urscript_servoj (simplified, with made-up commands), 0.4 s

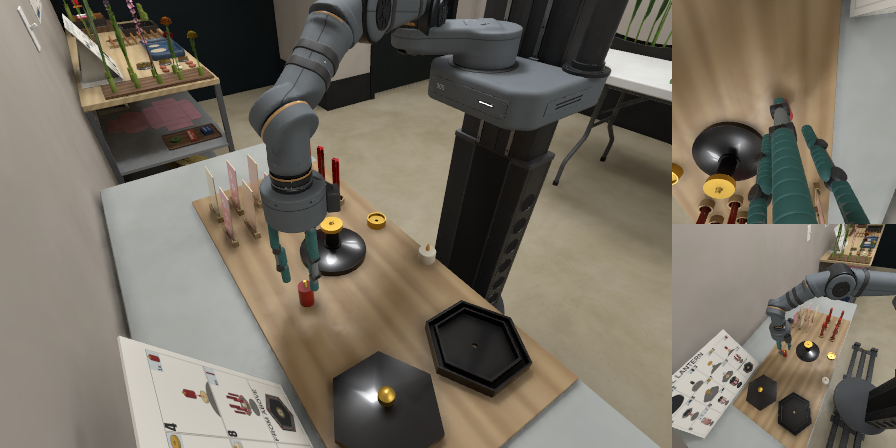R joints 39 -67 74 50 -18 67 -116, 621 140 91, 0 0 -100, 81 58 0, 50. Torso joints 840. Base. Camera 808 582 594, -39 -67 -63, -85 53 -3
servoj([0.6822, -1.1775, 1.2833, 0.8661, -0.3136, 1.1643, -2.0200])
rq_move(156)
set_torso([0.840])
set_base([0.000, 0.000, 0.0000])

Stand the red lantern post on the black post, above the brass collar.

servoj([0.6667, -1.1600, 1.3587, 0.8452, -0.2930, 1.0987, -2.0005])
